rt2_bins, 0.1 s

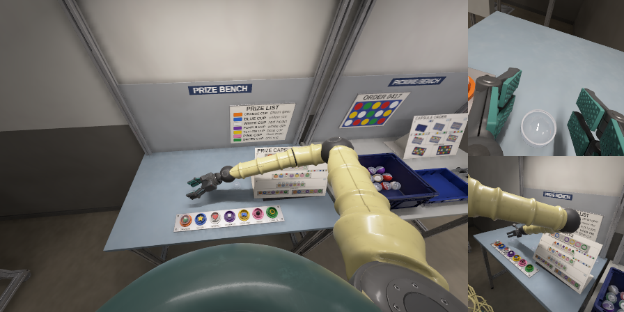R 628 137 85, 4 88 -47, 100 -5 -1, 67. Base. Camera 130 -14 826, 69 -12 -72, -17 -99 0

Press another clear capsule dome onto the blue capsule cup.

0 128 128 125 137 128 119 102 128 128 128
